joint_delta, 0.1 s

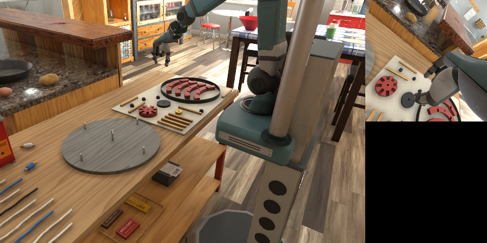R joints 3 0 124 19 0, 527 -12 263, 0 0 -100, 100 -5 0, 27, tips 15 18 124, 15 76 125, 6 44 74. Torso joints 635. Base. Camera -187 906 617, 47 -74 -49, -83 -56 5

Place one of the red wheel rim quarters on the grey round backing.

R501501500500501500t500500500i500500500m500500500 B499500436
